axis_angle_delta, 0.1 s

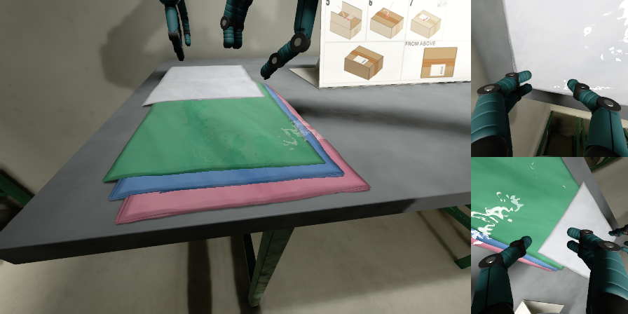R 467 -70 91, 21 42 -88, 68 59 44, 56, tips 0 -37 146, 12 35 147, -12 36 147. L 703 64 74, 29 0 -96, -96 4 -29, 56, tips 0 37 146, 12 -36 147, -12 -36 146. Base. Head -7 40. Camera 181 -10 132, 76 -9 -65, -12 -99 0

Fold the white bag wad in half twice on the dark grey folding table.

right position: 5.1 -1.6 1.1; rotation: -0.33 0.35 -0.88 14.8; gripper: 5.6; thumb: 0.0 0.0 0.0; index: 0.0 0.0 0.0; middle: 0.0 0.0 0.0
left position: -1.7 1.8 0.2; rotation: 0.01 1.00 0.06 8.6; thumb: 0.0 0.0 0.0; index: 0.0 0.0 0.0; middle: 0.0 0.0 0.0
base: 0.0 0.0 0.0
head: 0.1 -0.1
